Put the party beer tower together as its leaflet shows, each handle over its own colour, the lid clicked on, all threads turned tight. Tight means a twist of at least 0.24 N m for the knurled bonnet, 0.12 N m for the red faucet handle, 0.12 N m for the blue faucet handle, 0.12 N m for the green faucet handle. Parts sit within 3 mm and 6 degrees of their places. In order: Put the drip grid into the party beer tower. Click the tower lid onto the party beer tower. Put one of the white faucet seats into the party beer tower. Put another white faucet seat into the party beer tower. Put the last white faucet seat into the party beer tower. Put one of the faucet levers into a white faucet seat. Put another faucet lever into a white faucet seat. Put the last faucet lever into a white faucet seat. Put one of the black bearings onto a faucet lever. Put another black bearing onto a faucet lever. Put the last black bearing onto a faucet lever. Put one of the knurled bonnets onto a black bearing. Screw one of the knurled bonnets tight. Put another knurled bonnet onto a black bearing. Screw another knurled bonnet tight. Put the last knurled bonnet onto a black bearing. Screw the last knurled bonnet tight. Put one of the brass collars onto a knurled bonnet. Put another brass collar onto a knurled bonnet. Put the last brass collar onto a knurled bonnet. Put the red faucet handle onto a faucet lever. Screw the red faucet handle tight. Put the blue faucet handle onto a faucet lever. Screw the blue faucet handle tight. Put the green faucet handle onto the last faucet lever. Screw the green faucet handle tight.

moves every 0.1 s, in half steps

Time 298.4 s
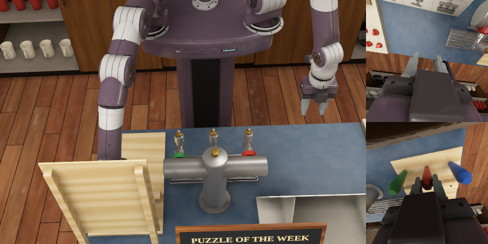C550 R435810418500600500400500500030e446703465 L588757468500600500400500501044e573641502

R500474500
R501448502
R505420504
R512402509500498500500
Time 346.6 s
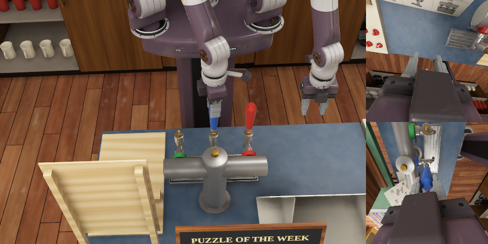C550 R512743460500600500493500600030e486638504 L588757468500600500400500501044e573641502

R497498502500606500500
R498498501500606500500
R498498501498600501500
R497498502498564501500
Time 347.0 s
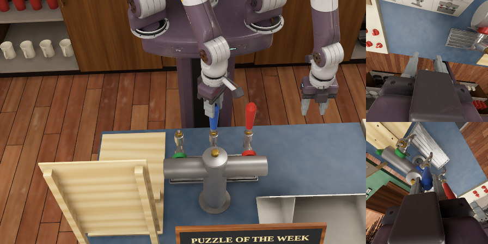C550 R512743460500600500566500575030e486638504 L588757468500600500400500501044e573641502

R497500502497524500512
hold
R497498502500500500500
R498498501
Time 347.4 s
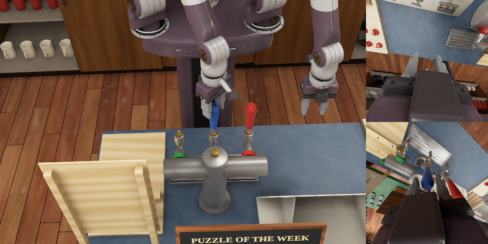C550 R511743460500600500574500567042e485638504 L588757468500600500400500501044e573641502

R498498501500492500500
R498498501500452500500
R498498504500408500500
R498500504500386500500
